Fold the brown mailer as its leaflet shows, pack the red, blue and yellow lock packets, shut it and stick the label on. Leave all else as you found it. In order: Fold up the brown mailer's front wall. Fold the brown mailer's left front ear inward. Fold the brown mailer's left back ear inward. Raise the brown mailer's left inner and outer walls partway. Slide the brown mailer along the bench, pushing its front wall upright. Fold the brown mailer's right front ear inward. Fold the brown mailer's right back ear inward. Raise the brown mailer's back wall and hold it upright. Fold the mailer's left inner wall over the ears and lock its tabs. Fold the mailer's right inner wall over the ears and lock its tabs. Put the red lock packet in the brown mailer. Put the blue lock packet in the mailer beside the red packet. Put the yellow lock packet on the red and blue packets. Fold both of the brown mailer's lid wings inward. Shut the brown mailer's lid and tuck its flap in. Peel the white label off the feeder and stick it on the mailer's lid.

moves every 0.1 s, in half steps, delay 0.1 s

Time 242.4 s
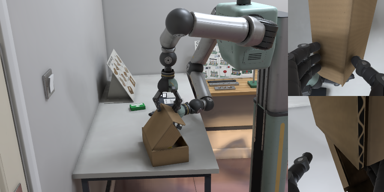C521 R503673631415499447553493415091t500444645i523553647m500553647r477554647e562643735 L515656620496600499401495484056t500538645i523464647m500463647r477464647e527549556

Rt500487500i500512500m500511500r500511500
Rt500492500m500509499r500508499
Rt500494500r500504500
Rt500498500i500502500
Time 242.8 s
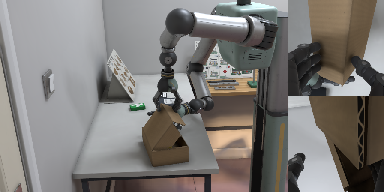C521 R503673631415499447553493415119t500430645i523567647m500567647r477568647e562643735 L515656619495600499401495484056t500538645i523464646m500464646r477464647e527549556

Rt500500499
Rt500501500
hold
R503498500 Lm500501500
hold
R524506503
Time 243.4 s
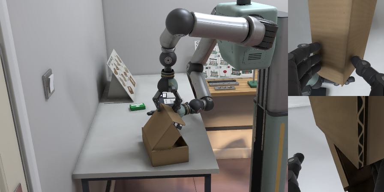C521 R503672631415499447553493415122t500429645i523569647m500569646r477569647e562643735 L515656619495600499401495484056t500538645i523464646m500464646r477464647e527549556

R559518510
R574518520504498489500e552506529
R563510535508498467500e536482559
R540502545510498448500
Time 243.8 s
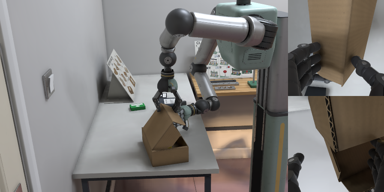C521 R513675633415502447553492416122t500429645i523569647m500569646r477569647e568644738 L515656619495600499401495484056t500538645i523464646m500464646r477464647e527549556

R515494545513496438500
R502490541511494437500 Lm500500501
R496492535511494443500 Lr500501500
R494494532510496448500
